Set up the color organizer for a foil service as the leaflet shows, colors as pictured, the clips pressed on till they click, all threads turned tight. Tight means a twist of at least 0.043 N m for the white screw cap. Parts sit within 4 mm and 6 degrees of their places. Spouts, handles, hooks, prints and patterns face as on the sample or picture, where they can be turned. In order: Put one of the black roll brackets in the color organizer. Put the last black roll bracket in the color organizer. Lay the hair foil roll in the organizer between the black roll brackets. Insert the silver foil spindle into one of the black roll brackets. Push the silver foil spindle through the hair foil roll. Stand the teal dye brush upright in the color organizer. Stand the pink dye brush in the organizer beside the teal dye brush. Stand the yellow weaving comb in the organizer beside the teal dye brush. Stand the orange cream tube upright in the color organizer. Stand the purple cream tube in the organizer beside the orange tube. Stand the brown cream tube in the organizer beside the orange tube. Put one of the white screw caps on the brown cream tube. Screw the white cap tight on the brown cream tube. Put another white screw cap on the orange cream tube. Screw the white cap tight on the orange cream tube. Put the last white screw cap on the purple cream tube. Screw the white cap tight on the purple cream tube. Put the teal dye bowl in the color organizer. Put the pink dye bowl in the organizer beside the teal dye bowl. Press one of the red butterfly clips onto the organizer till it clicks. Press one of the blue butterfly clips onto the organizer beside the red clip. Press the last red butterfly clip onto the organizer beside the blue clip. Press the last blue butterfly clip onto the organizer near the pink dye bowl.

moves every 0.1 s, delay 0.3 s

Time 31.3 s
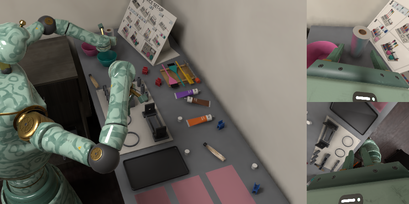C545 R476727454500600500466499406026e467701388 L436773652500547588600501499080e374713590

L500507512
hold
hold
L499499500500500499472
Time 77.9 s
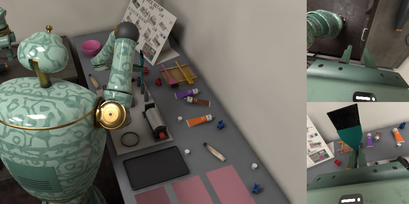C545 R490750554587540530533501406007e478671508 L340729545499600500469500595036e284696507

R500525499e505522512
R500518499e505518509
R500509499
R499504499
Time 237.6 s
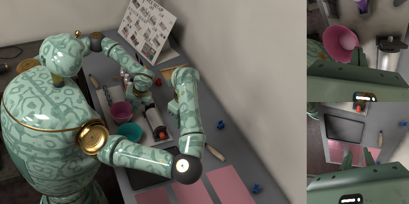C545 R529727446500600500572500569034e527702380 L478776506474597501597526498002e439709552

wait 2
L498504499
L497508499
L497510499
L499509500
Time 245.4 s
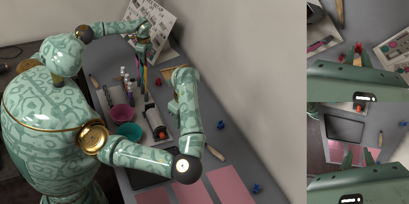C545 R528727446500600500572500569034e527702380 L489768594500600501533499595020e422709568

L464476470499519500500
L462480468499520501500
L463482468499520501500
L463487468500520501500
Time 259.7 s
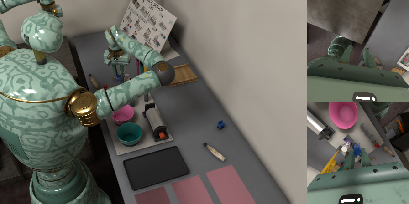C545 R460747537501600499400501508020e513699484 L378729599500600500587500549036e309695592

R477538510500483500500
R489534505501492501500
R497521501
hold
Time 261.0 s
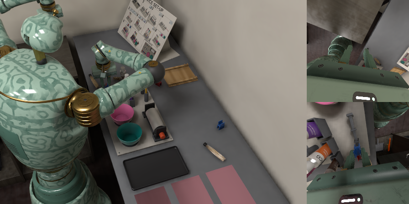C545 R444771544501600500406500466020e503712502 L378729599500600499587500549036e309695592

R500513500
R500513500
R500512500
R500511499
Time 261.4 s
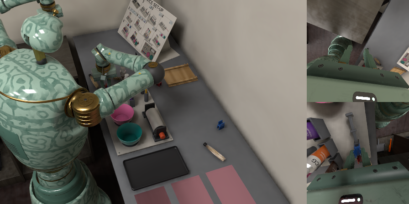C545 R444775544501600500406501467020e503714502 L378729599500600499587500549036e309695592

R500511499
hold
hold
hold
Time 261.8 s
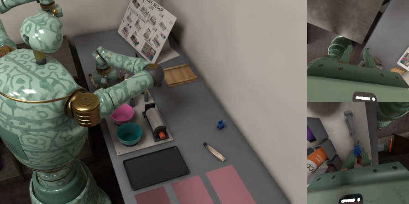C545 R444778545501600500406501467020e503716502 L377728599500600500587500549036e309695592

R500505499
R500499499
R500498499
hold
hold
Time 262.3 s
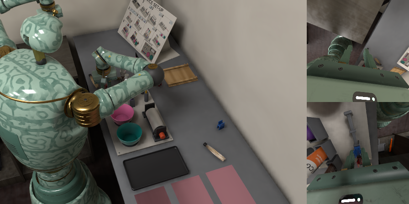C545 R445778545501600500406501466020e503716502 L377729599500600500587500549036e309695592

hold
R500498499500500500516
hold
hold
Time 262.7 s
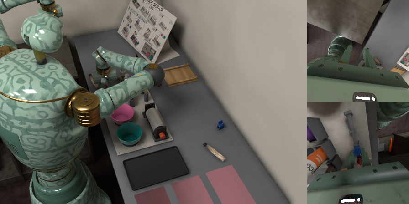C545 R445778545501600500406501467020e503716502 L378729599500600500587500549036e309695592

hold
hold
hold
R500489500
R500477500
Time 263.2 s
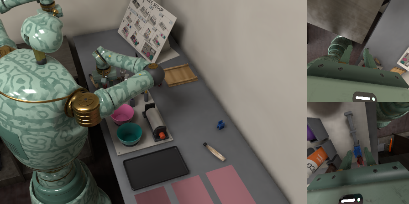C545 R445777544501600500406501467036e503716502 L378729599500600499587500549036e309695592

R500469500
R499467499
R500464499
R500460500
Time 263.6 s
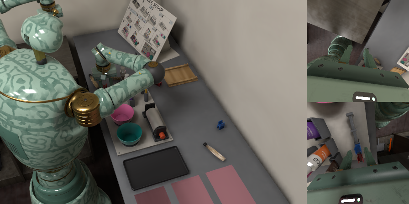C545 R445771544501600500406501467036e503713502 L378729599500600499587500549036e309695592

R500458500
R499460499
R499474499
R500490500
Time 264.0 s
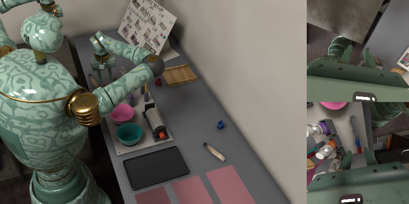C545 R445756544501600500406501467036e503704501 L378729599500600499587500549036e309695592

hold
hold
hold
hold
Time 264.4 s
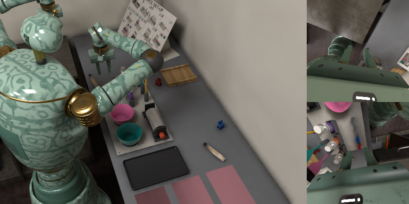C545 R444747544501600500406501466036e502697500 L378729599500600499587500549036e309695592

B502500497
B506500490
B512499480
B517498473
B518498472
B514499478
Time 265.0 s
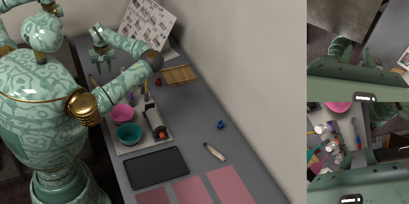C545 R445747544501600500406501467036e503697499 L378729599500600500587500548036e311695594

B507500488
hold
hold
hold
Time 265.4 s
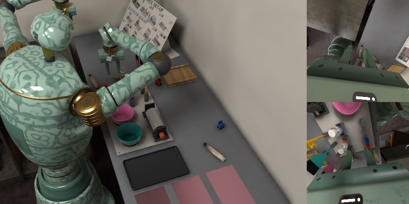C545 R456747544501600500403501475036e509697495 L394729605499600499591501541036e325695603

hold
hold
hold
R506494503500509500500
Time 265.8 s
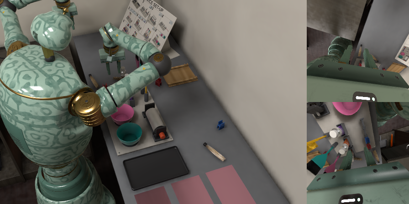C545 R456747544501600500403501475036e509697495 L395729605500600500591500541036e326695604

R514488507500519500500
R521483511500528500500
R524480512500533500506
R526478513500536500500
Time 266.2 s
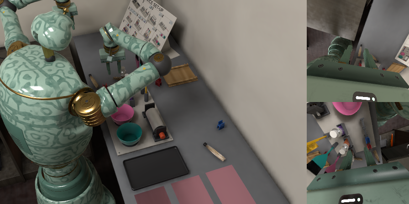C545 R457746544501600500402501479036e510696495 L395729605500600499591500541036e326695604

R527478514500537500500
R527481514500537499500
R526484513500536499500
R526490513501536500500
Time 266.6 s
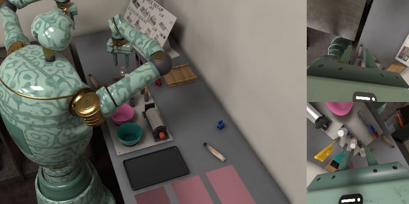C545 R466739549500600499403500524042e510693492 L395729605500600500591500541036e326695604

R526496514501536500500
R526500514500536499500
R526500514500536499500
R526499514500536500500
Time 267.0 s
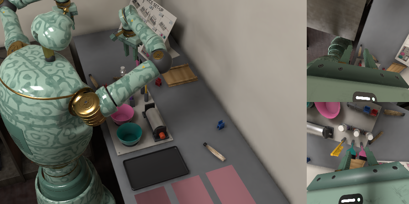C545 R476732555500600499424501565042e510691491 L395729605500600500591500541036e326695604

R527501513500536500500
R526506513500536499500
R526514513500536499500
R523528512501532500500e503525509
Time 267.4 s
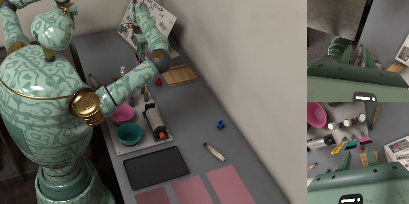C545 R488732561499600499473500596042e509692493 L395729605500600500591500541036e326695604

R521542511501529500500
R519550510500525499500
R516551508500522499500
R513552507500519500500
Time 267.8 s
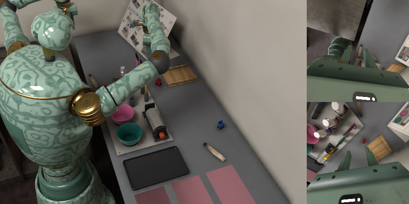C545 R499738567499600499523501597042e509697496 L395729605500600500591500541036e326695604

R511551505501515500500
R508545504501512499500
R506535503500509499500
R503519502500505500500
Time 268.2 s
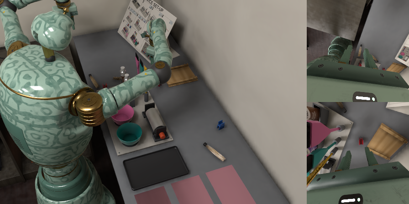C545 R506759571499600499554502584042e510712499 L395729605500600500591500541036e326695604

R501507500
hold
hold
R500499500
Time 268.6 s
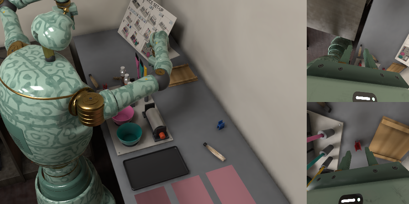C545 R509774572499600499565502576042e509721500 L395729605500600499591500541036e326695604

hold
R500504500
R500514499
R500521499501500499500
R500522499
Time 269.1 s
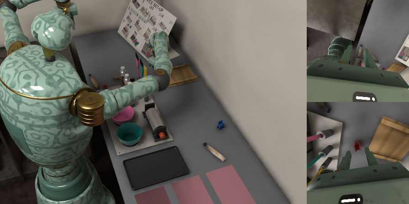C545 R509775573499600499565501576042e509721500 L395729605500600499591500541036e326695604

R500516499
hold
R499501500
hold
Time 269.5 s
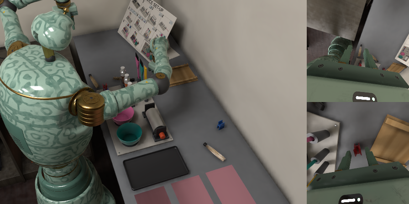C545 R509783572500600500565500576042e509725499 L395729605500600499591500541036e326695604

R500500500500500500460
R500500499500500500460
R500499499500500500463
hold
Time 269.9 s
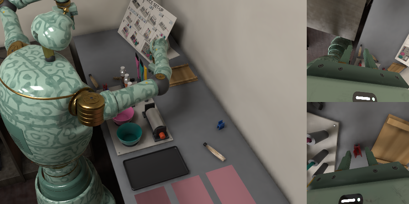C545 R509784572500600500565500576042e508727499 L395729605500600499591500541036e326695604

R500499500
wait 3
R499490499
R499479499
R498465498
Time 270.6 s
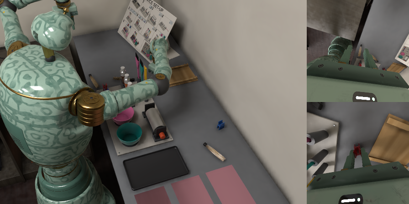C545 R509784572500600500565500576020e508726499 L395729605500600499591500541036e326695604

R496456497500501500500
R494448496
R492445496499502500500
R489444494499503500500
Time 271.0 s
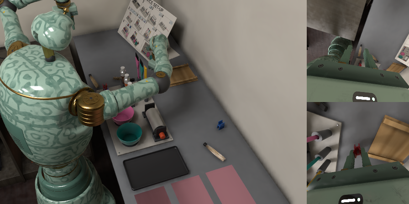C545 R509776572500600500565500576020e509722499 L395729605500600499591500541036e326695604

R486446492499503501500
R483447489500504501500
R480449488500505500500
R478451486500505500500
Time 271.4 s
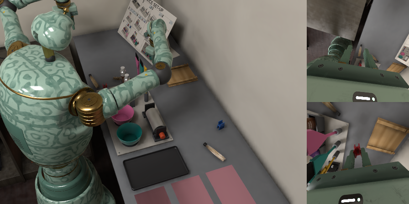C545 R506757571500600500566500575020e510709498 L395729605500600499591500541036e326695604

R474455484500506500500e496476496
R465470479500509500500e501489493
R457487474499511501500
R454504472499511501500
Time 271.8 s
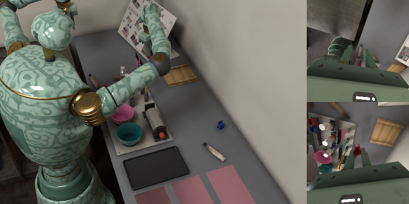C545 R497733565500600500571500570020e509696495 L395729605500600499591500541036e326695604

R454513473499511501500
R456524474500510501500
R459531476500510501500
R461536477499510501500
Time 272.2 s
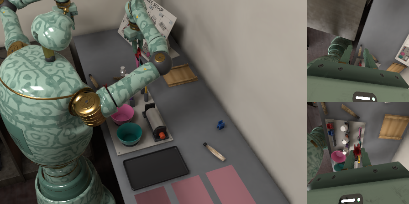C545 R481726556500600500580500559020e510695493 L395729605500600499591500541036e326695604

R462538478499509501500
R465541480500508500500
R469544482500507500500
R473546483500506501500
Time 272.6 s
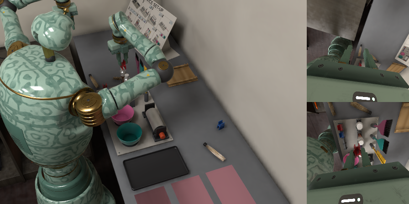C545 R465737545501600500588500547020e512706495 L395729605500600499591500541036e326695604

R476546486500505501500e491546505
R484543490500504501500e492543500
R492536495e494534497
R498521498e498518496
